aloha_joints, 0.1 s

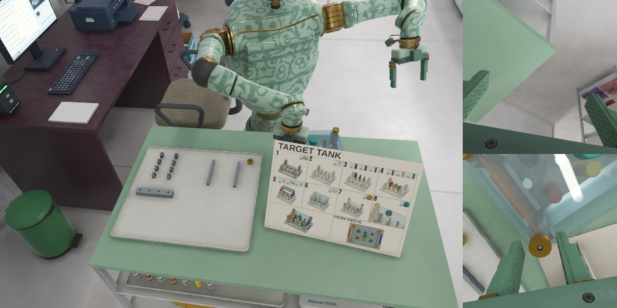R joints 117 22 -118 92 131 -81 126, 510 -107 112, -1 0 -100, 65 76 0, 37. L joints 133 85 -107 127 119 -102 74, 428 378 231, 38 0 -92, 0 100 0, 110. Torso joints 306. Base. Camera 1312 -477 1056, -67 13 -73, 28 96 -8
[2.314, 1.482, -1.871, 2.221, 2.081, -1.784, 1.297, 1.00, 2.036, 0.390, -2.067, 1.612, 2.285, -1.422, 2.203, 0.34, 0.306, 0.000, 0.000, 0.000]

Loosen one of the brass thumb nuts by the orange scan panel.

[2.314, 1.482, -1.871, 2.221, 2.081, -1.784, 1.297, 1.00, 2.038, 0.390, -2.067, 1.613, 2.286, -1.423, 2.204, 0.00, 0.306, 0.000, 0.000, 0.000]
